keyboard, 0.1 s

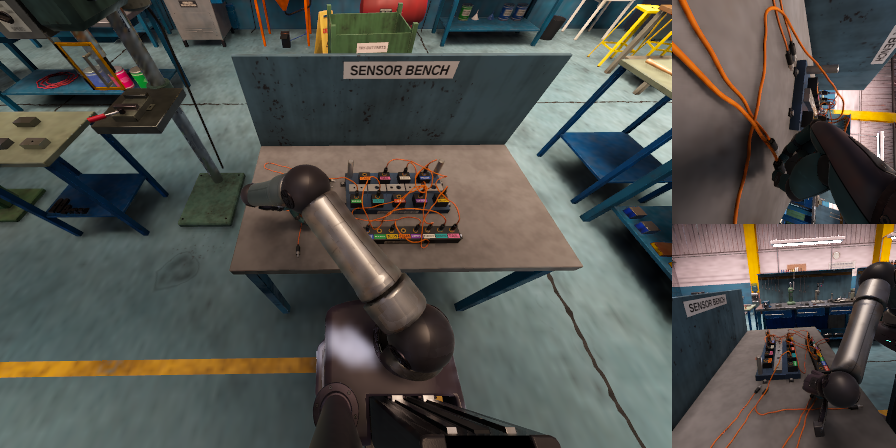R -94 725 475, 54 71 -45, 64 0 77, 3, tips 16 34 123, 16 60 124, 7 45 63, -10 42 56, -22 42 51. Base. Head 0 57. Camera 763, 0 84 54, 100 0 0

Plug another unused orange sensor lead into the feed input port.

> d1 r10 s1 i1 e1 j1 x3
